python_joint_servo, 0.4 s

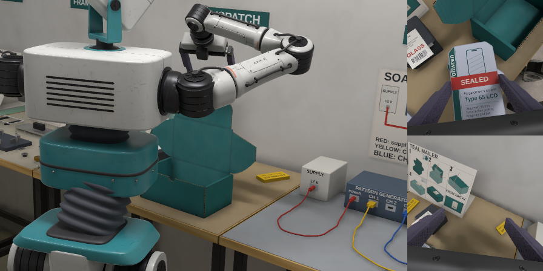R joints 109 44 -81 120 70 -91 74, 526 -160 1184, 71 0 -70, 0 -100 0, 128. L joints 87 54 -97 124 81 -60 10, 410 114 929, 18 -36 -92, -88 -47 1, 99. Torso joints 389. Base. Camera -1219 -579 1495, 93 23 -28, 25 -97 5
right.servo_j([1.909, 0.773, -1.407, 2.094, 1.217, -1.591, 1.289])
right.gripper.move(0.128)
left.servo_j([1.523, 0.947, -1.686, 2.173, 1.405, -1.054, 0.171])
left.gripper.move(0.099)
torso.move(0.389)
base.move(0.000, 0.000, 0.000)

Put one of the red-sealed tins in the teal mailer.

left.servo_j([1.531, 0.758, -1.647, 2.168, 1.455, -1.082, 0.038])
left.gripper.move(0.089)
